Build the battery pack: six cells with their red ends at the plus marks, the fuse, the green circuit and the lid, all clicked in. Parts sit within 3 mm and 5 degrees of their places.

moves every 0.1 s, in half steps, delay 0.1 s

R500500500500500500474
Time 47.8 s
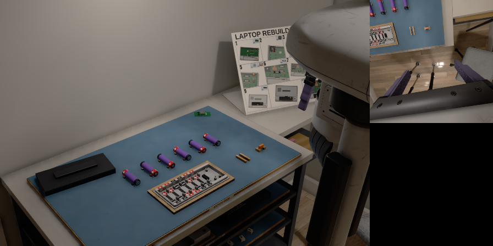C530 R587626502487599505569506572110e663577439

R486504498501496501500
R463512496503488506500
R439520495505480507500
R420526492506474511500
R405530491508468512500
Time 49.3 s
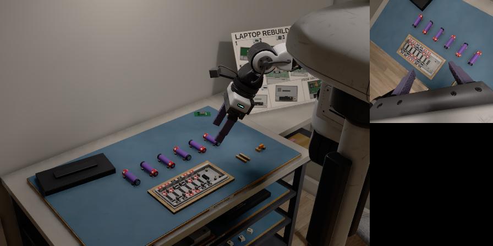C530 R520646493455589495498505600084e639589491

R389526485501464517500
R389526485498464517500
R392528484496464516500
R392530484495464517500
R393532483495464517500
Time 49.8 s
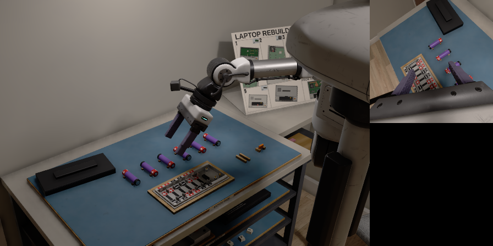C530 R491654488447582477464503593084e615603510

R396534486494464516500
R400540487495466514500
R416538488496472513500
R442530490496480510500
R467516497499490507500
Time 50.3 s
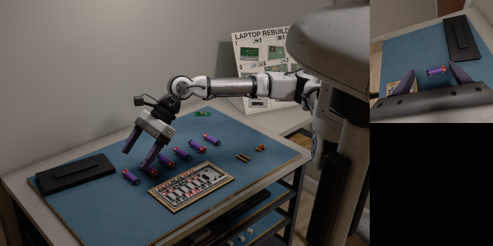C530 R466663484447573457437501578084e589621516

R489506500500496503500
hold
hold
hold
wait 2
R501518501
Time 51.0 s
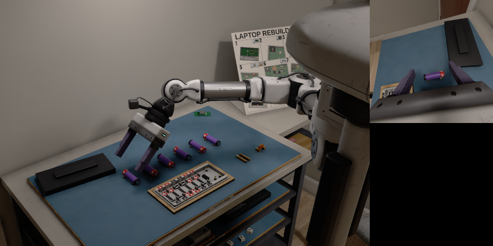C530 R463665484447572455435500576084e585624516

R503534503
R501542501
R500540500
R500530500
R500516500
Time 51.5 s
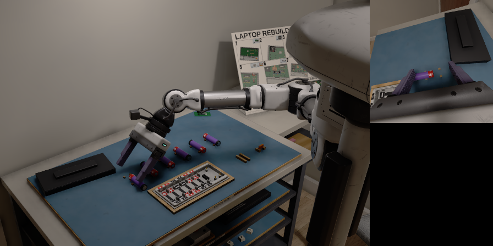C530 R464673484447572455435500576084e585628516

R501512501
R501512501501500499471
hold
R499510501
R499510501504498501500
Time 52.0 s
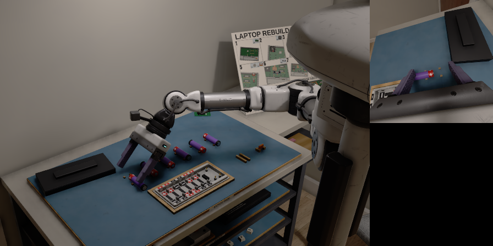C530 R464674484447571454435502576076e585630515

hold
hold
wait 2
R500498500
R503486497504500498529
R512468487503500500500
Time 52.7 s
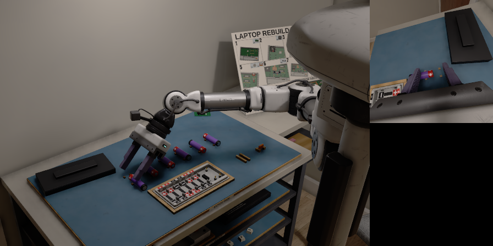C530 R464673484447571454435501576055e585630515

R522458476
R524474474
R519494479
R511502488
R504502496
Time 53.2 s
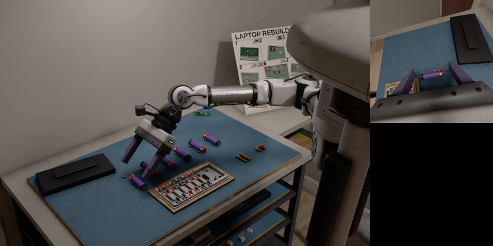C530 R468667479447572455435500576084e589625516

hold
hold
hold
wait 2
R500514500
R500526500
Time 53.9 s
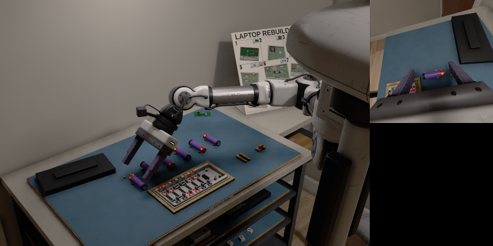C530 R469668478447572455435500576084e590625516

R500530500
R500528500
R501522499
R500514500
hold
